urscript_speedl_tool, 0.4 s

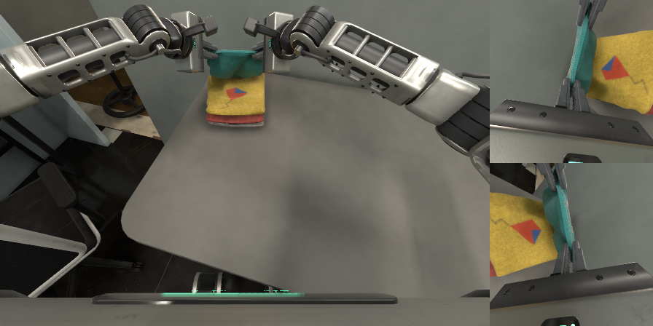R 33 283 542, -41 54 73, 1 -80 60, 7. L -86 283 544, 41 55 73, -1 80 -60, 7. Base. Head 0 56. Camera 1245, 0 83 56, 100 0 0

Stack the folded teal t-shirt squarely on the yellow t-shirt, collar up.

speedl(in_tool([0.006, -0.072, -0.016, 0.13, -0.01, 0.06]), a=5) # right
rq_move(245) # right
speedl(in_tool([0.007, 0.074, -0.017, -0.12, 0.00, -0.06]), a=5) # left
rq_move(237) # left
set_base([0.000, 0.000, 0.000])
set_head([0.00, 0.00])
